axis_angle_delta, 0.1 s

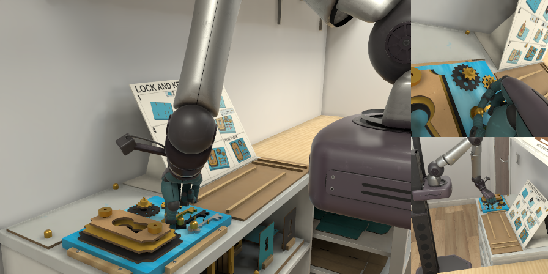R 452 27 23, 8 6 -99, 64 -77 0, 3, tips 18 33 107, 18 59 108, 7 44 68, -10 42 60, -21 40 54. Base. Camera 7 582 346, 53 -82 -22, -84 -55 0

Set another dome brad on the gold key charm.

position: 0.0 0.0 -0.2; gripper: 0.6; thumb: 0.0 -0.3 0.0; index: 0.0 0.3 0.0; middle: 0.0 0.0 -0.1; ring: 0.0 0.0 0.0; little: 0.0 0.0 -0.1
base: 0.0 0.0 0.0
